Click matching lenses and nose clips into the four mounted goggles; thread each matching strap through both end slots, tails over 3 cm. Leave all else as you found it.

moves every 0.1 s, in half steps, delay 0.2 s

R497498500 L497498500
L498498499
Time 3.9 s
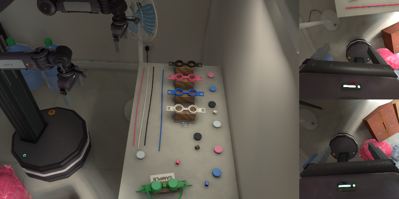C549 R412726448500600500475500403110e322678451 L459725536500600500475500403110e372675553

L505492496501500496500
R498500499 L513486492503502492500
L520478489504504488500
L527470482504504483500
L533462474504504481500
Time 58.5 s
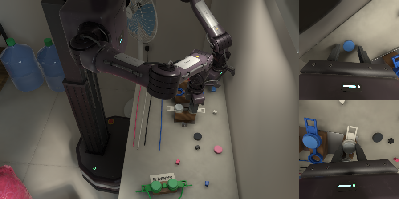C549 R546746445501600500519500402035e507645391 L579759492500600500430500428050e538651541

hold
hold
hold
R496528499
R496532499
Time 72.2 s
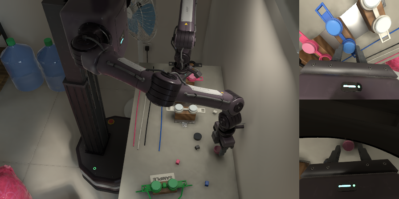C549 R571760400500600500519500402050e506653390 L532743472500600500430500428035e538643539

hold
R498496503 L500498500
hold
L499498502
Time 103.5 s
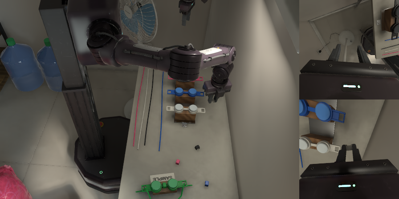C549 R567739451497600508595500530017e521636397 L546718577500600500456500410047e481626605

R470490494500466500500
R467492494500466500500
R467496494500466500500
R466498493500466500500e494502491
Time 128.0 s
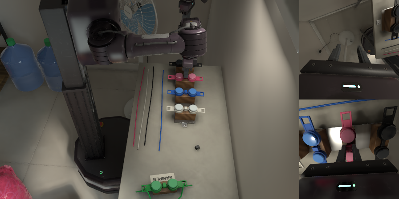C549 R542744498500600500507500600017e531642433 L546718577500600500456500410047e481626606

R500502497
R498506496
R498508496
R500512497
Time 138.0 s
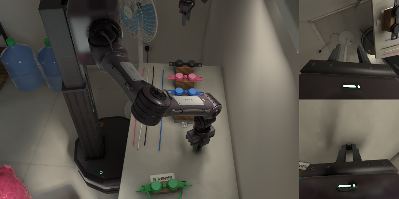C549 R549763403500600500590500544017e496651371 L546718577500600500456500410047e481626606

R498416513500486500500
R496406527500482500500
R495414553500478500500
R495430577500474500500
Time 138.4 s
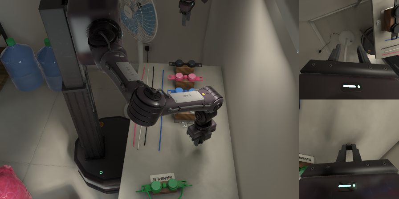C549 R549746406501600500585499552017e492647368 L546718577500600500456500410047e481626606

R495454594499474502500e550476530
R495476604499474502500e563478542
R494492606500476500500e568486553
R493498607502478501500e567490557
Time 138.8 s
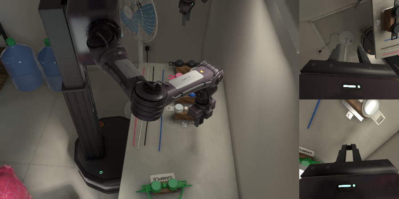C549 R548736422500600499575500566017e501642374 L546718577500600500456500410047e481626605

R493500607502478501500e568492567
R493498607501478498500
R493498607501478498500e560486582
R493498607500478500500e557480592
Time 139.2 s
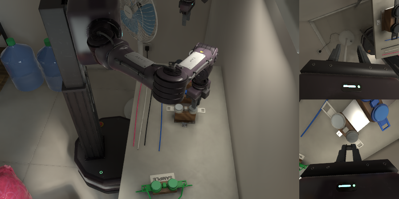C549 R547735449500600500560500580017e515641388 L546719577500600500456500410047e481626606

R494498606500478500500e549484593
R495498607503478500500e541494595
R495498604503478500500
R494498606500478500500
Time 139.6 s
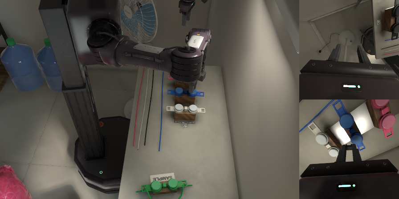C549 R546735470500600499548500588017e526637408 L546719577500600500456500410047e481626606

R492500605500478500500
R494500606501478498500
R495500604501478498500
R493502603500476500500
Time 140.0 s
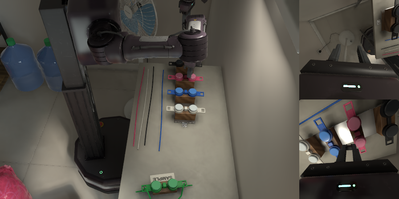C549 R545735498500600500530500595017e531638430 L546719577500600500456500410047e481626606

R494514599500476500500e489510605
R494526589501478498500e483514596
R496536561503484500500
R496542529503490500500
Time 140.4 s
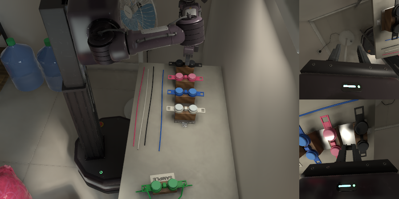C549 R544738518500600499514501599017e529641453 L546718577500600500456500410047e481626606

R499526509
hold
hold
hold
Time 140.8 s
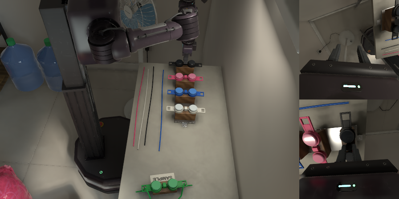C549 R544745524500600500508500600017e528644458 L546719577500600500456500410047e481626606

hold
hold
R499500494
hold
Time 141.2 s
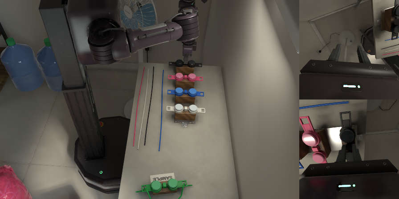C549 R543744525500600501508499600017e528644458 L546719577500600500456500410047e481626606

hold
hold
hold
hold
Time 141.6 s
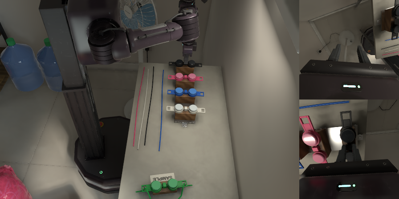C549 R544745524500600501508499600017e528644457 L546719577500600500456500410047e481626606

R500502497498500499500
R500506497
R497508498
R497512498
R497514498
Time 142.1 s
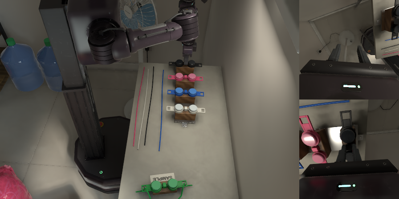C549 R544746524501600500508500600017e528645458 L546719577500600500456500410047e481626606

R497516498
R497520498
R497522498
hold
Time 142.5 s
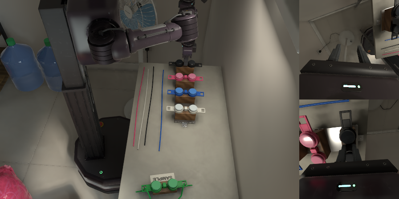C549 R544747524501600500508500600017e528646459 L545718577500600500456500410047e481626606

R497520498
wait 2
R497512498
R497506498
R497500498
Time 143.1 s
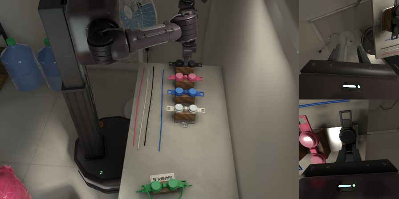C549 R544747524501600500508500600017e528646459 L546718577500600500456500410047e481626605

R497496498
R497494498
hold
hold
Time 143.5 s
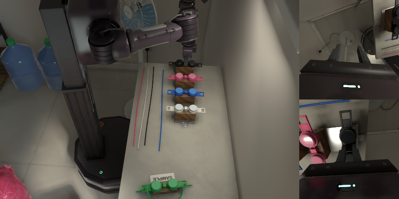C549 R544747524500600500508500600017e528646458 L546719577500600500456500410047e481626606

R497498498
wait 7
R497498498500500500510
hold
hold
hold
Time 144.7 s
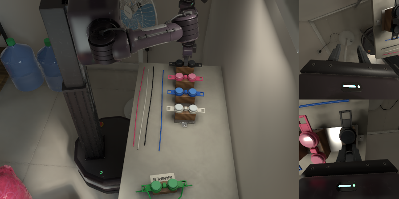C549 R544747524500600500508500600017e528646458 L546719577500600500456500410047e481626606

hold
R500500497
R500496497 L503498492
R498478496 L521498478
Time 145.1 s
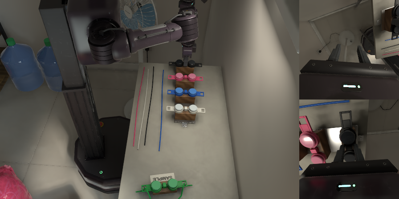C549 R544747524500600500508500600027e528646458 L546718577500600500456500410047e481626606

R498462496 L535498464
R500460497 L541498460
R500468497 L534498465
R497482498 L517498480
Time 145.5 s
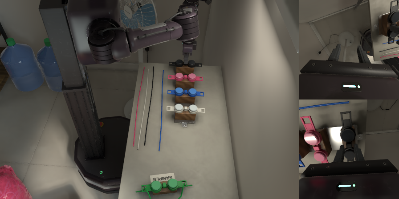C549 R544740524500600500508500600027e528643457 L554718570500600500456500410047e488626600

R497492498
L498498499
L498498499
B499500500
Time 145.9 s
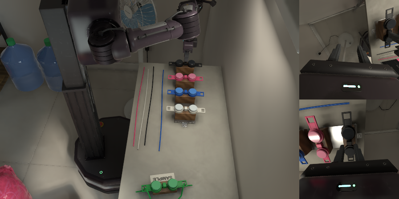C549 R543739524500600500508500600027e528641457 L555718569500600500456500410047e490626598

B491498500
B478494500
B464489500
B453487499
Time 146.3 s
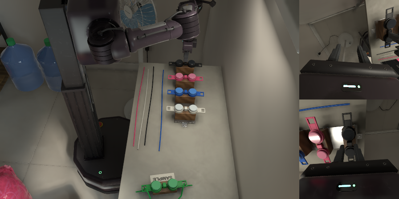C549 R541740523500600499508501600027e524641455 L553720568499600499456499410047e486626596

B446485499
B445485500
B448486500
B456488499
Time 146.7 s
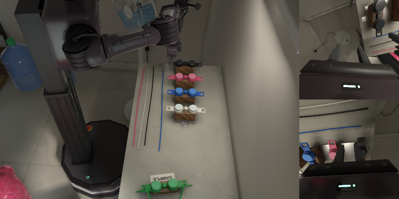C549 R514738511501600500508500600027e502641445 L526718556500600500456500410047e464626587

B468491499
B482495500
hold
hold
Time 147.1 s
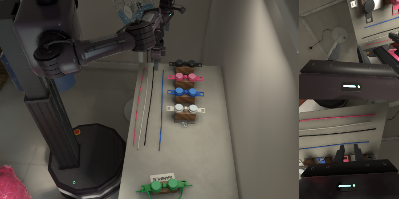C549 R503738506501600500508500600027e487642440 L515718551500600500456500410047e451626580

hold
hold
hold
hold
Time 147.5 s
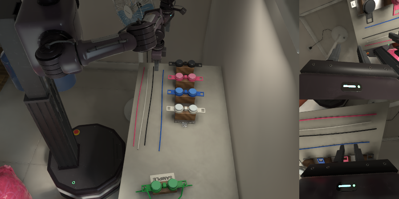C549 R504739507500600500508500600027e488641440 L516719552500600499456499410047e451626581

hold
hold
hold
hold
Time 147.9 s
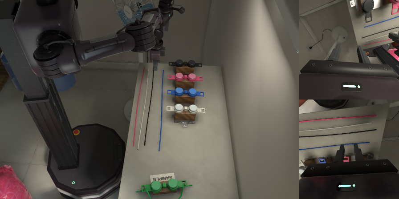C549 R504739506500600500508500600027e488641439 L515719551500600500456500410047e451626581

R498492474500502500487
R499486450500504500500
R499490443501516498500
R500494444500528500500 L497498493500502500467
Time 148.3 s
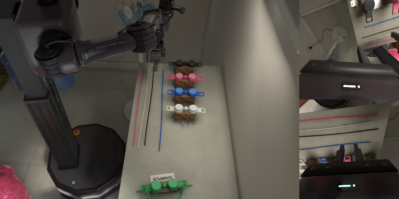C549 R504737500501600500511500599025e489640434 L515718551500600500456500410047e451626581

R501496440500534500500 L497504480500508500500
R501498432500536500500e506494440 L497510463500518500500
R502500421500536500500e501480437 L495516445500526500500
R503498416502536501500e498486427 L494518432500530500500
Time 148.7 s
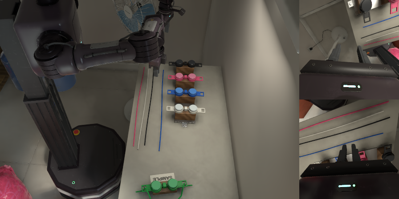C549 R504737488501600500534500594014e491640421 L515720547500600499450499413042e452626579

R502498413502536501500e495498428 L495520428501534498500
R502498413500536500500 L496520426501534498500
R501500415500534500500 L494520429500534500500
R501500415499534502500 L494520429500534500500
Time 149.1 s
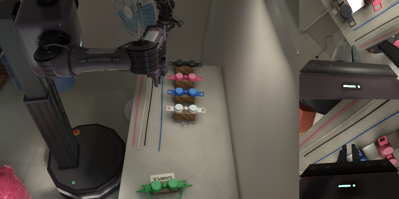C549 R505737470501600500558499581014e489638403 L515724532500600500430500428014e458627573

R502498413499536502500 L494520429500534500500
R504498415500536500500 L494522429500534500500e532508451
R503500416500534500500 L496520429498534499500e530504448
R502500418500534500500 L495520431500534500500
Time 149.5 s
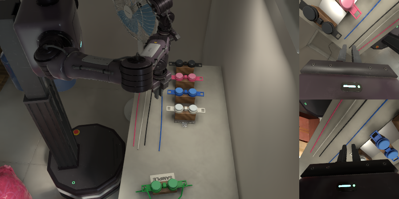C549 R507737448500600500580500560014e484639386 L514730514500600500412500452014e465628563

R501500420498536499500 L494522432500534500500
R501504422498536499500 L493526437498534499500
R502512431500536500500e470506459 L495532445498534499500
R501522440499534502500 L495540455500534500500
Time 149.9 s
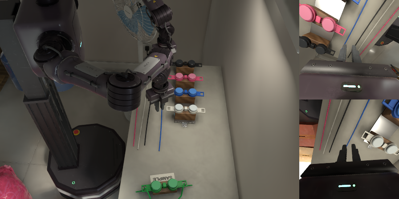C549 R507738430500600500594500535014e476640372 L513736499500600500403500477014e470631552

R501532447500534500500 L497554463500534500500
R499544453500536500500 L496566470500532500500
R499560463500536500500 L497562483498526499500
R500572476500532500500 L498550496498518499500e507526480
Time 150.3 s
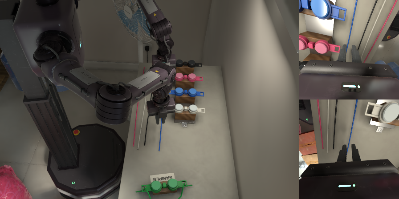C549 R508747419500600500600500509014e470644365 L512749491499600500400499502014e474637542

R499566487498526499500 L499526502
R498550496498520499500 L498506503501502498500
R497526500
hold
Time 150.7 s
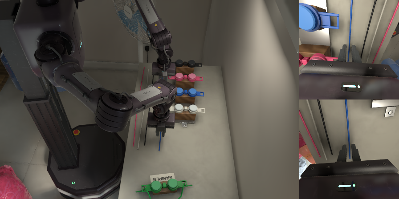C549 R508759416500600500600500491014e471651365 L513754491500600500400500508014e475640540

R499498502
hold
hold
hold
R498498503
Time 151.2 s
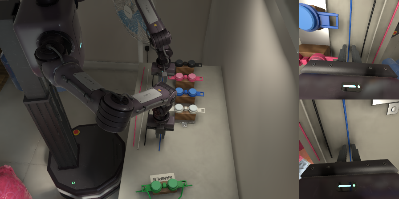C549 R508760416500600500600500490014e471651365 L512754491500600500400500508014e475640539

R497498505 L498498503
hold
L498500503
R499498502
hold
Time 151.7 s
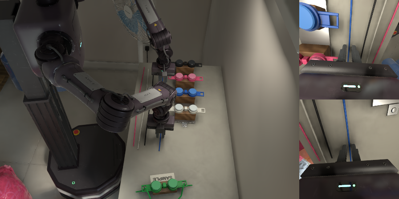C549 R508760416500600500600500490014e471651366 L512754491500600500400500508014e475640540

R499500509
R501504520
R502508526500498500500
R501512523
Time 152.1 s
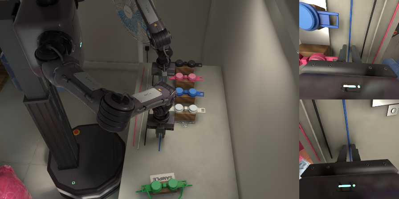C549 R508761418500600500600500491014e472652367 L512754491500600500400500508014e475640540

R498512516
R498510506
R498506503
hold
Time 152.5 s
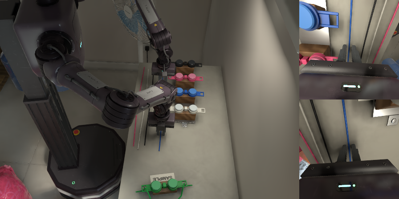C549 R509764422500600500600500491014e475653370 L513754491500600500400500508014e475640540

hold
R497500500500500500486
hold
hold
hold
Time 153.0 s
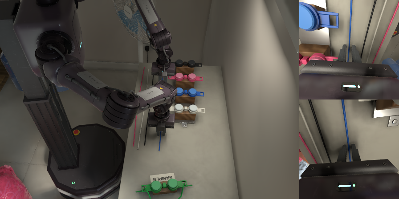C549 R509764422500600500600500491014e475654370 L512754491500600500400500508014e475640540

hold
hold
R496498499
R496492485
R496486468
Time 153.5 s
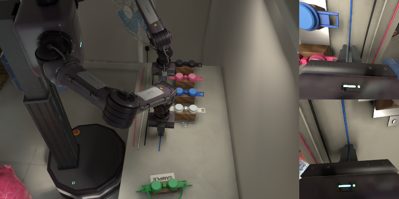C549 R509764421500600500600500491003e475654370 L513754491500600500400500508014e475640540

R497486456
R496492450
R495494452
R496496460
